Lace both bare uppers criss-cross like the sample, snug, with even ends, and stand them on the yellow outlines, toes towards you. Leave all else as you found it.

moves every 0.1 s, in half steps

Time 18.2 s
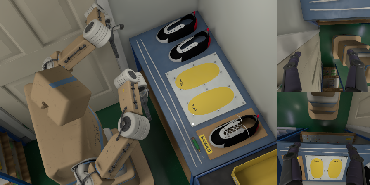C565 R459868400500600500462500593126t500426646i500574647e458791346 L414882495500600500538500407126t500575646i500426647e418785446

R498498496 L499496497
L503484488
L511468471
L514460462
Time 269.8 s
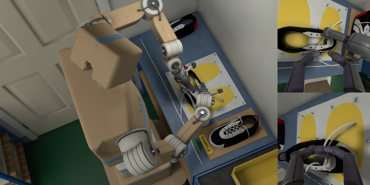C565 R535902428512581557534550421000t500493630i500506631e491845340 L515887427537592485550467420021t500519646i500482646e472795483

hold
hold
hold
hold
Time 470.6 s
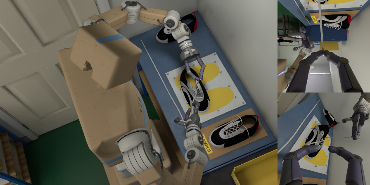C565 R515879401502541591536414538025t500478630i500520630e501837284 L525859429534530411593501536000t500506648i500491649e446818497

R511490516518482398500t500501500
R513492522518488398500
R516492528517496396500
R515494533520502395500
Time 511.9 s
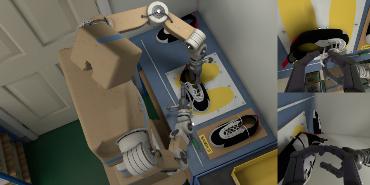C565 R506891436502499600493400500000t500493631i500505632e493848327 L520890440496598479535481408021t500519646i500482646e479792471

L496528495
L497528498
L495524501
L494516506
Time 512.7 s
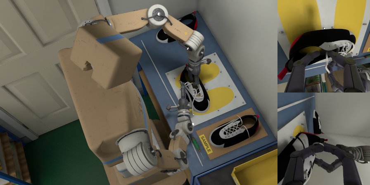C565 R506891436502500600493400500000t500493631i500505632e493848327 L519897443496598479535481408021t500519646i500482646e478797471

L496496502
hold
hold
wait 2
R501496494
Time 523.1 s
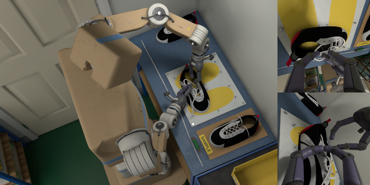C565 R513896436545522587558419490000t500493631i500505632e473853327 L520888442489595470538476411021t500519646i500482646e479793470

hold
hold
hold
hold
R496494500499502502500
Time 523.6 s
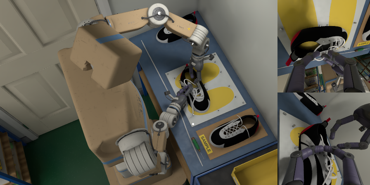C565 R513897436545523586560421489000t500493631i500505632e473853327 L520888442489595470538476411021t500519646i500482646e479793470

R494492499498502503500
R491488499500502504500
R492490498500502504500
R494492499
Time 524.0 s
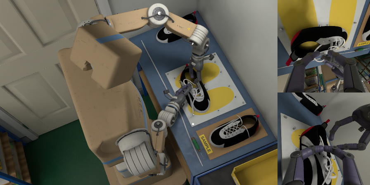C565 R512895436546525585563423489000t500493631i500505632e472853326 L520888442489595470538476411021t500519646i500482646e479793470

R497496498
hold
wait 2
R498496499505502519500
R497496498512504538500e508502491
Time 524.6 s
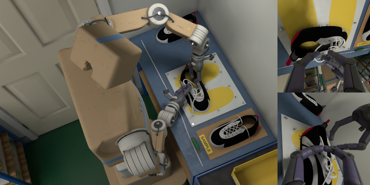C565 R511895436545526585566426488000t500493631i500505632e472854326 L520888442489595470538476411021t500519646i500482646e479793470

R498498496517506553500
R498498496519508561500
R499498497517512564500
R499498497517514564500
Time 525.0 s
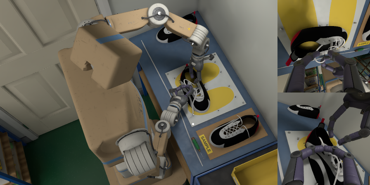C565 R511895436539532586588460475000t500493631i500505632e471854323 L520888442489595470538476411021t500519646i500482646e479793470

R498498499519516565500
R498498499519518565500
R498498499516518562500
R497498498514516553500
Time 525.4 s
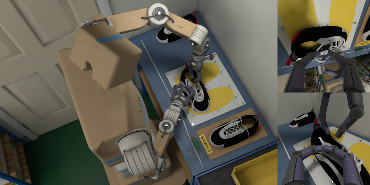C565 R511896436533537587592507461000t500493631i500505632e468854324 L520888442489595470538476411021t500519646i500482646e479793470

R498496499510510534500
R498498499504504516500
R498498499501502505500
hold
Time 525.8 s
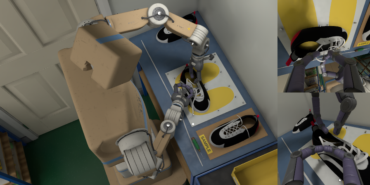C565 R511896436531539587587524458000t500493631i500505632e466854325 L520888442489595470538476411021t500519646i500482646e479793470

hold
R500498500493500493500
R503500502484500488500
R505500503478500486500e509496515
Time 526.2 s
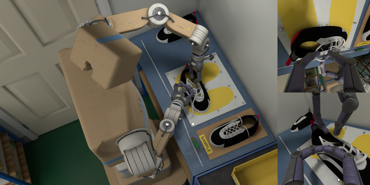C565 R511896436533542585588518456000t500493631i500505632e466854326 L520888442489595470538476411021t500519646i500482646e479793470

R505502503478500486500
R503500502482500491500
R502500501487500494500
R501498498
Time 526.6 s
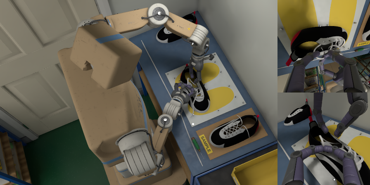C565 R512897437536550579589507455000t500493631i500505632e467853328 L520888442489595470538476411021t500519646i500482646e479793470

R499498497497500498500
hold
hold
hold
R500494500504500500500
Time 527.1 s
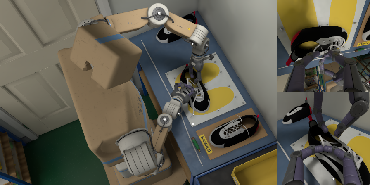C565 R512897437536551578589505455000t500493631i500505632e467853329 L520888442489595470538476411021t500519646i500482646e479793470

R499490502506500501500
R499486502508500502500
R501484503508500502500
R503486502507500504500
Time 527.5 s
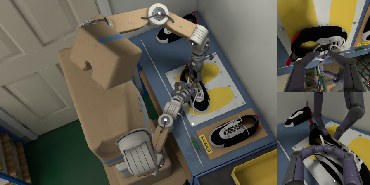C565 R513895438536548580589509455000t500493631i500505632e467853328 L520888442489595470538476411021t500519646i500482646e479793470

R503488502507500504500
R502492501
R501494498502500501500
hold
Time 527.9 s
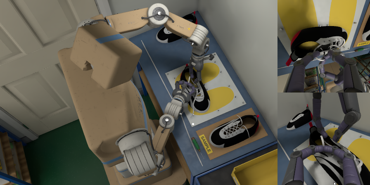C565 R513893438535546582589512455000t500493631i500505632e468853328 L520888442489595470538476411021t500519646i500482646e479793470

hold
R498498499
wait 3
L503492502496500510500
L513482506494500517500
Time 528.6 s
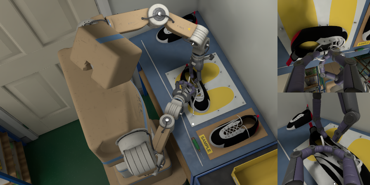C565 R513893438535546582589512456000t500493631i500505632e468853328 L520888442487594469538476411021t500519646i500482646e480793467

R502498501495496492500 L516478500
R505498503491492485500 L510484495498502503500
R506496509488488481500
R506496509489486479500
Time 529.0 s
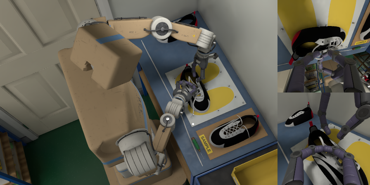C565 R514893439535548581591502460000t500493631i500505632e470853329 L523885442481592467539476411021t500519646i500482646e482796457

R506498506491488480500
R505500503495492485500
R502498501497496493500
R500496500499498497500
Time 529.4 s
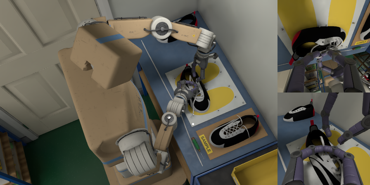C565 R516894440534548581593491466000t500493631i500505632e473853330 L523885442481592467539476411021t500519646i500482646e482796457

hold
hold
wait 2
L494496499
hold
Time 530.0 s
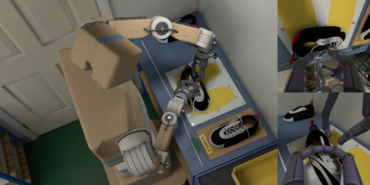C565 R516894440534548581594490466000t500493631i500505632e473853330 L523885442481592467539476411021t500519646i500482646e482795457

hold
hold
R497500498
R495504497
R494504494
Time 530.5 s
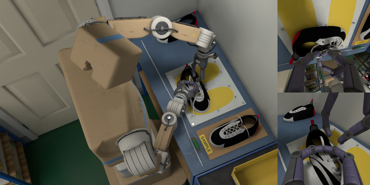C565 R515894440534548581594490466000t500493631i500505632e473853329 L523885442481592467539476411021t500519646i500482646e482795457

R494504494
R494504494499502502500
R494504494498504503500
R494502494500506504500
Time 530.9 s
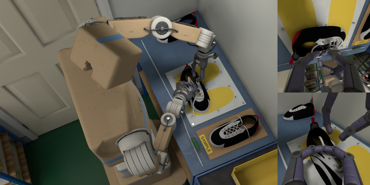C565 R515896439535549580593491465000t500493631i500505632e472853329 L523885442481592467539476411021t500519646i500482646e482795457

R494500494500504504500
hold
hold
R499498497500502500500
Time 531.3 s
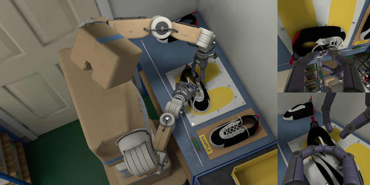C565 R514896439535550579593493463000t500493631i500505632e471853329 L523885442481592467539476411021t500519646i500482646e482795457

hold
hold
hold
R495498497500502504500
R493500496500506507500
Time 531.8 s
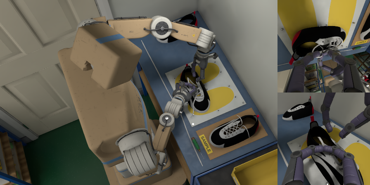C565 R514896438536550579592494462000t500493631i500505632e470853329 L523885442481592467539476411021t500519646i500482646e482795457

R491502495500508507500
R490502494501508505500
R491500495502506504500
R495500497502504504500
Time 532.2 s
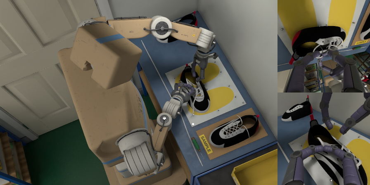C565 R512897437537551577590498457000t500493631i500505632e467853329 L523885442481592467539476411021t500519646i500482646e482795457

hold
R497498498
hold
hold
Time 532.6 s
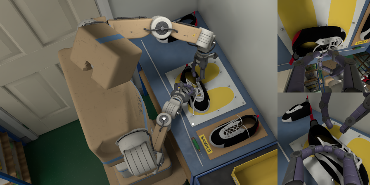C565 R512897437537551577590500457000t500493631i500505632e467853329 L523885442481592467539476411021t500519646i500482646e482795457

hold
R500494500499498497500
R503492502498496496500
R505490503499494495500
R507490504499494495500
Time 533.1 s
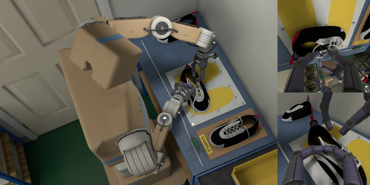C565 R513896438537551578591497459000t500493631i500505632e468853329 L523885442481592467539476411021t500519646i500482646e482795457

R507490504500494493500
R507490504501494494500e523498500
R505494503500496496500e521500501
R504498500499496497500
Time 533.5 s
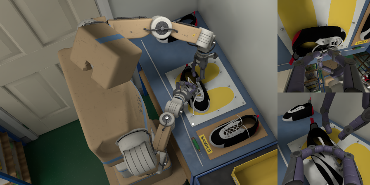C565 R515895439536550579592494462000t500493631i500505632e472853329 L523885442481592467539476411021t500519646i500482646e482795457

R498502499501498498500
R498504496
hold
hold
